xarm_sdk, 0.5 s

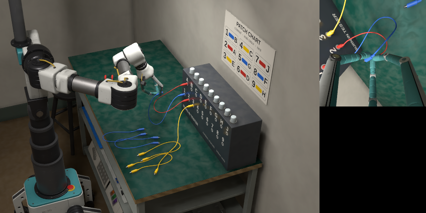R 578 -118 157, 41 7 -91, -53 83 -18, 5, tips 0 -13 198, 1 5 196, -7 5 199. Base. Camera -80 -1931 1489, 28 76 -59, 94 -35 0
arm.set_servo_cartesian([577.6, -118.4, 157.4, -169.0, 22.3, -142.9])
arm.set_gripper_position(24)
arm.move_thumb(0.0, -12.6, 198.3)
arm.move_index(0.9, 5.4, 196.1)
arm.move_middle(-7.2, 4.5, 198.7)
base.move(0.0, 0.0, 0.0)

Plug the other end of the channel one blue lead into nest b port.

arm.set_servo_cartesian([656.7, -191.8, 197.8, -164.8, 21.1, -162.5])
arm.set_gripper_position(0)
arm.move_thumb(0.0, 0.4, 193.3)
arm.move_index(-7.1, -4.6, 192.0)
arm.move_middle(7.8, -4.5, 191.7)
base.move(-0.1, 0.3, 0.0)
